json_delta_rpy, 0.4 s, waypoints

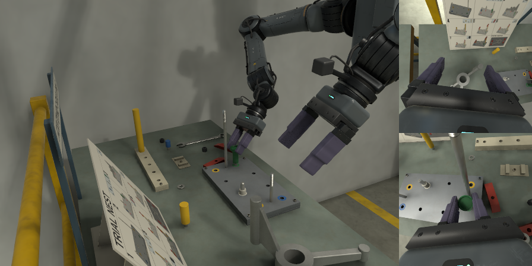R 458 -217 85, 69 18 -70, 26 -97 0, 34. L 571 246 307, 65 -17 -74, -26 -97 0, 94. Camera 919 677 587, -32 -86 -40, -92 38 -6

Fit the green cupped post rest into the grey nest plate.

{"right": {"position": {"x": 0.0, "y": 0.0, "z": -9.9}, "grip": 0.25}, "left": {"position": {"x": -0.2, "y": -0.1, "z": -0.1}}}
